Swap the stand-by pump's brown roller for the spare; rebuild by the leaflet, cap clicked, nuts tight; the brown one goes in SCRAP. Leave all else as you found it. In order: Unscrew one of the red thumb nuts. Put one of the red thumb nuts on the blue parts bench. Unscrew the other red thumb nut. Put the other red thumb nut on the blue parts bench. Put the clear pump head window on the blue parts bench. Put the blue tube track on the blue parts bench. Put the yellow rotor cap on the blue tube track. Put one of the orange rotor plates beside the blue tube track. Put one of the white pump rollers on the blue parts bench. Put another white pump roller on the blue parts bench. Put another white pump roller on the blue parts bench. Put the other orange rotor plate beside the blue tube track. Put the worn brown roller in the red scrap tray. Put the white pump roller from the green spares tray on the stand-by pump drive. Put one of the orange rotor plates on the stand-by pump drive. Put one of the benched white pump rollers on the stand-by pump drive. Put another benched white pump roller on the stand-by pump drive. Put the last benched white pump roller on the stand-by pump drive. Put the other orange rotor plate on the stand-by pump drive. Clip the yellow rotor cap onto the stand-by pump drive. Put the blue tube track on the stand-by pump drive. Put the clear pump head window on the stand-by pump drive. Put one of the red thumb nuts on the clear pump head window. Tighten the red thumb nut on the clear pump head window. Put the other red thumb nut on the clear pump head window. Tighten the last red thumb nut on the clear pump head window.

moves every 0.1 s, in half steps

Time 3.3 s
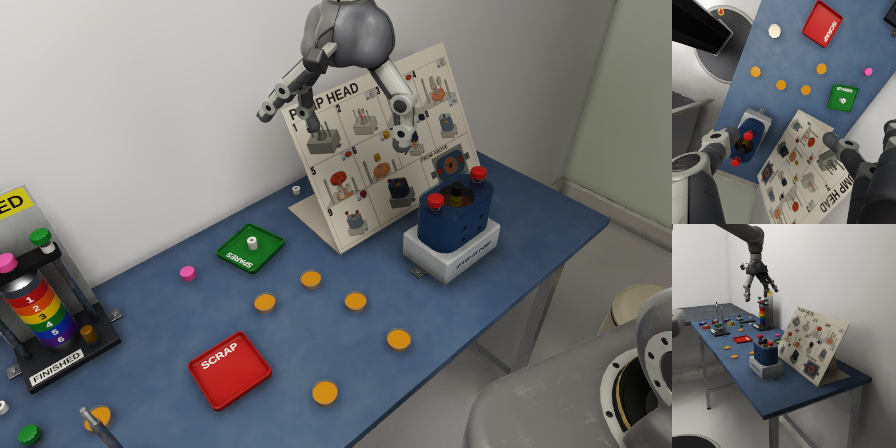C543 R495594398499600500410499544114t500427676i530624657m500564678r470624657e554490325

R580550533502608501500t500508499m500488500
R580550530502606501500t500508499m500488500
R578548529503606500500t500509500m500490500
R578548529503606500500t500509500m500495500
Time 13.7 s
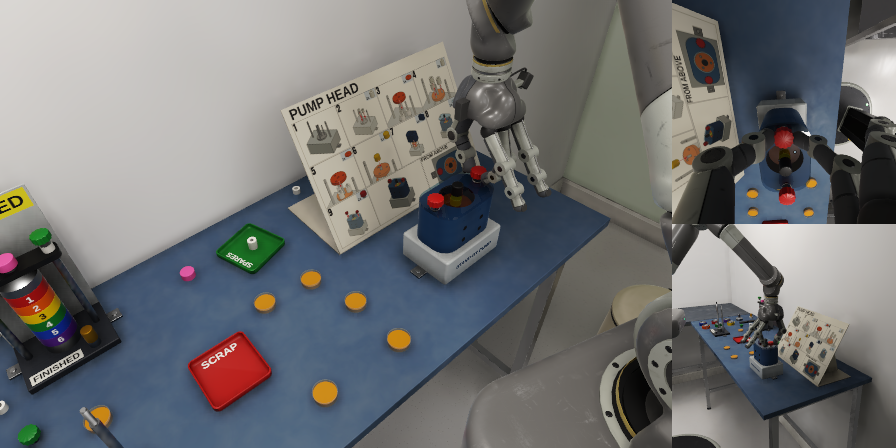C543 R550636427502600497555496417020t500477675i530614666m500520677r470617663e546504352

R500498500500384500500t500519492i500497502m500470486r500492505
R500498500500386500500t500518493i500499500m500472487r500492505
R500498500500388500500t500517494m500474489r500492505
R500498500499390502500t500516494r500492505
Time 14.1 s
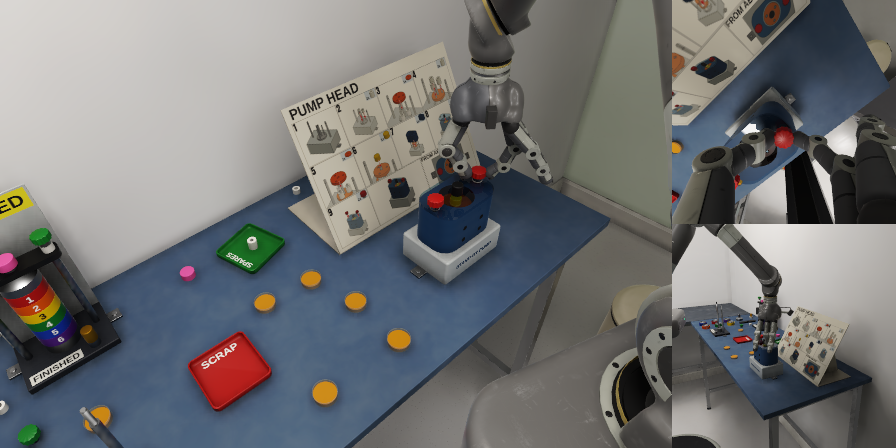C543 R550636426504600500600496501021t500476675i530604673m500520677r470606671e553503351

R500498500499392502500m500475489r500492504
R498498499500392500500t500515495i500505497m500476490
R498498499502394501500r500496502
R498498499499394502500r500496502
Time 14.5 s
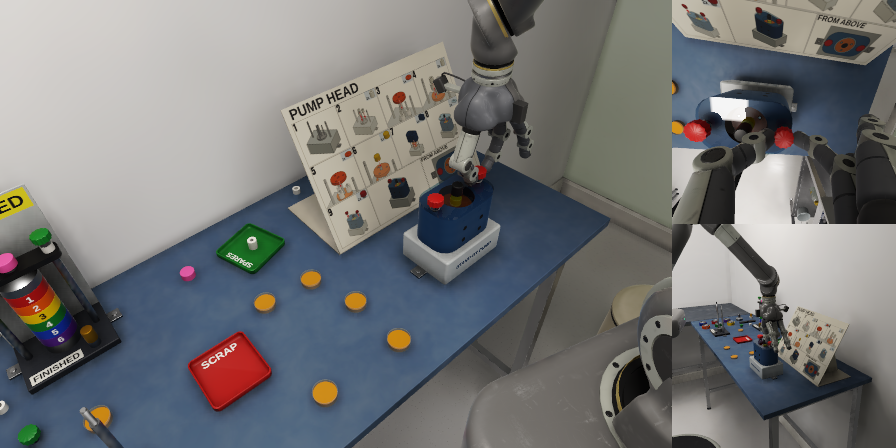C543 R550636427503600503567496574021t500477675i530605672m500521677r470598675e560502351

R498498499499394502500t500513495m500478491
R498500499500396500500t500513496m500479492r500497501e540500503
R498500499500400500500t500512496m500480492
R498500499499400502500
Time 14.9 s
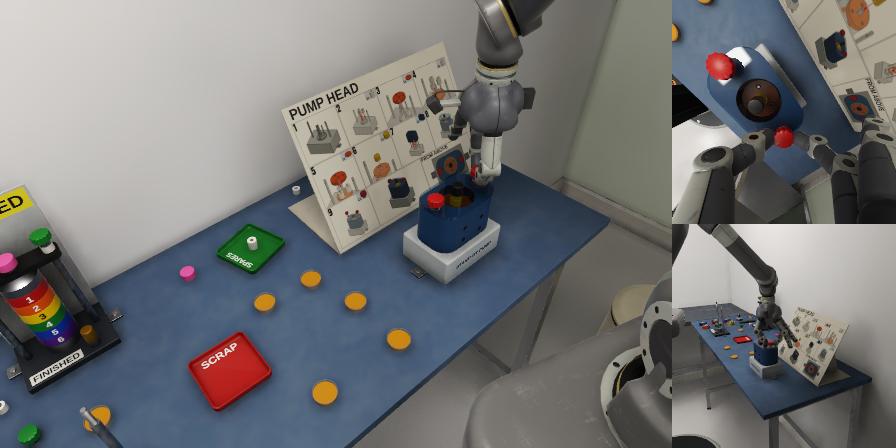C543 R551636427500600504493496600021t500476675i530608670m500521677r470594676e568502352

R498500499499400502500t500511496m500481493
R498500499500400500500t500510497m500483494
R498500499500400500500
R498500499500402500500t500507498m500487496
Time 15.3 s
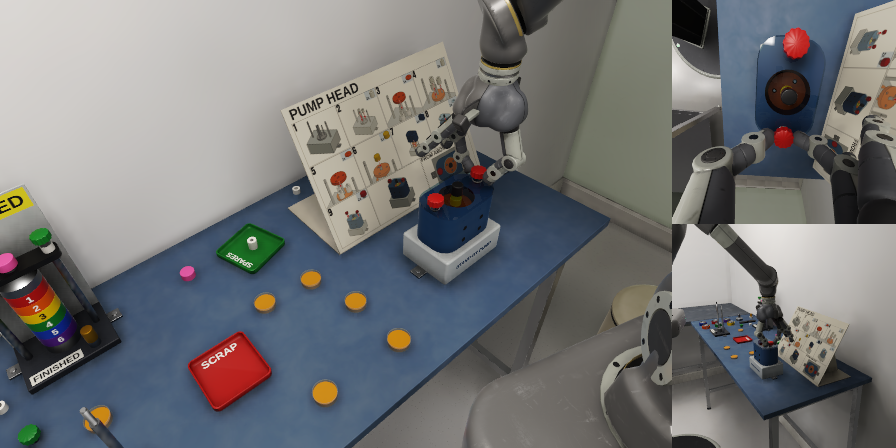C543 R550636427497600503425496566021t500476675i530608670m500521677r470594676e575503353

R500500497500420500500t500503499m500496499
R500500497498444499500t500499500m500501500
R498500499498472499500t500498500m500502500
Rt500497500m500503500
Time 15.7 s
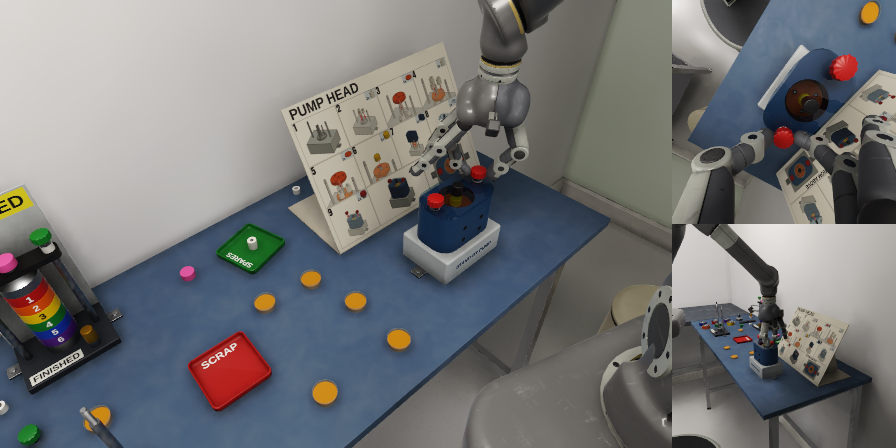C543 R550635427497600501404497527024t500475676i530608670m500522678r470594676e579504354

hold
hold
hold
Rt500499500i500508494m500501500r500515492
R501502498i500507495m500502500r500520489
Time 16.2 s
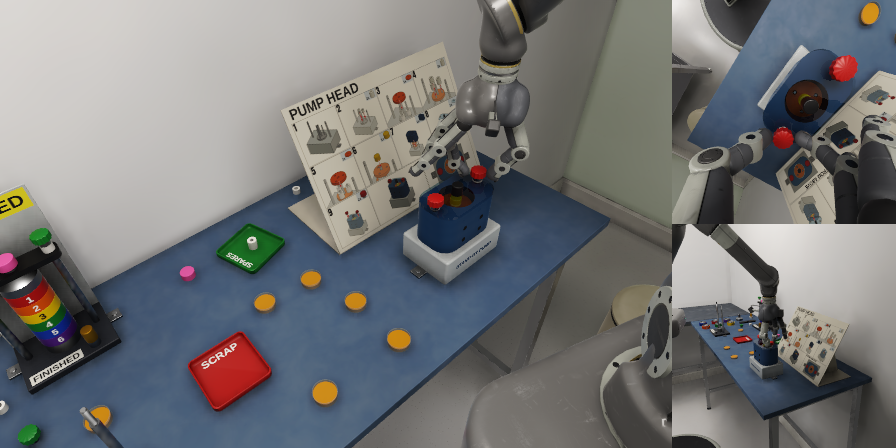C543 R550636427497600501404497527030t500472676i530609670m500525678r470598675e579504354

R503502500t500499500i500512490r500520488
Rr500515489
R500500500t500499500i500509493r500511491
Ri500508493
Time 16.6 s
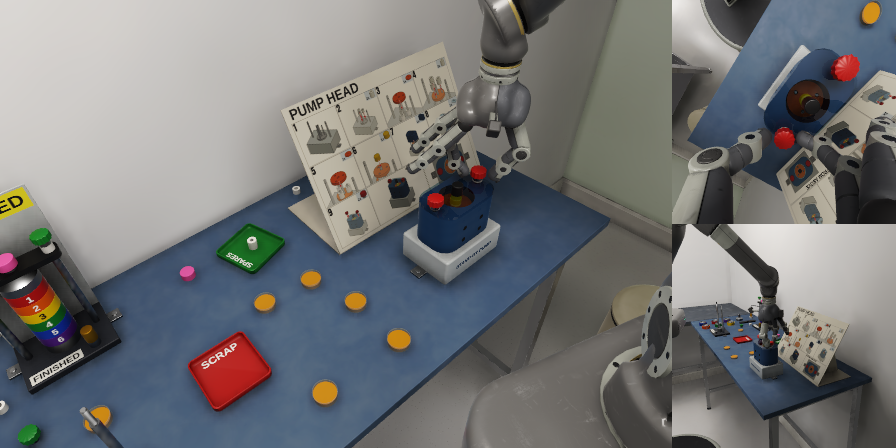C543 R551636427497600501404497527032t500471676i530615665m500527678r470618662e579504354

Ri500508493r500504496
R500500500500510500500i500505496
R500500500500530500500i500505496r500502499
R500500500500556500500i500505496r500501500
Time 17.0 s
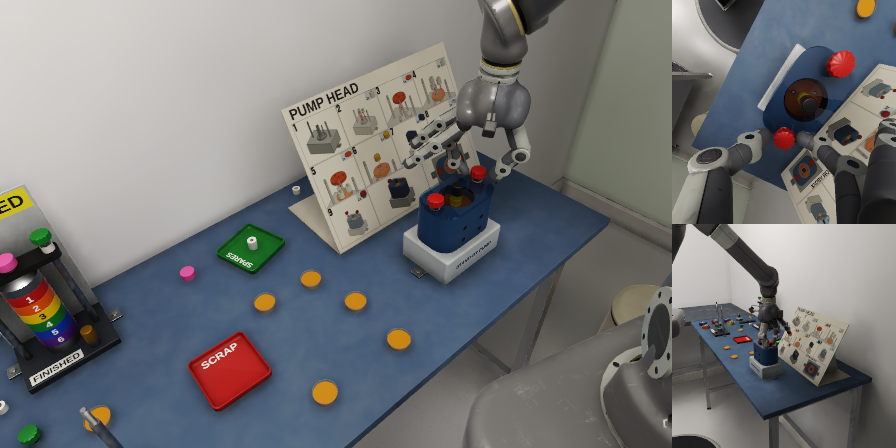C543 R550636426497600501407497537033t500471676i530622659m500527678r470625657e578504354

R500500500500582500500
R500498500500596500500r500499501
R500500500500600500500
R500500500500602500500e472496494
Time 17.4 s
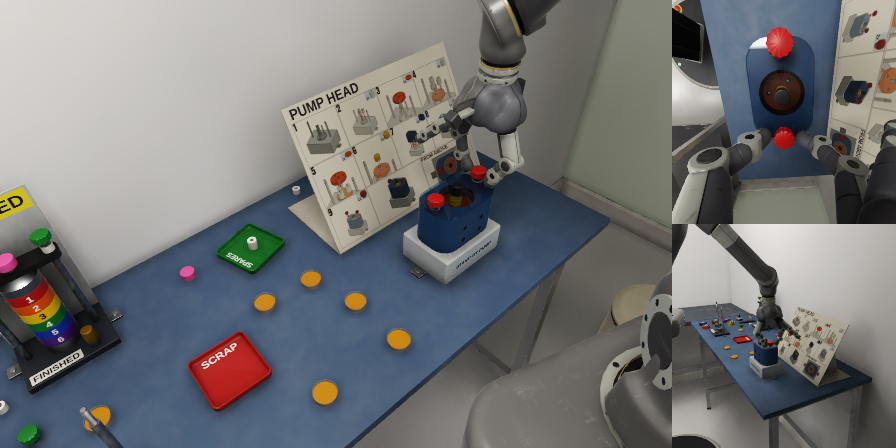C543 R551636427498600503453497588033t500471676i530625657m500527678r470625657e571502352

R500500500500602500500
R498500499500600500500
R498500499501602498500
R500500500501604498500
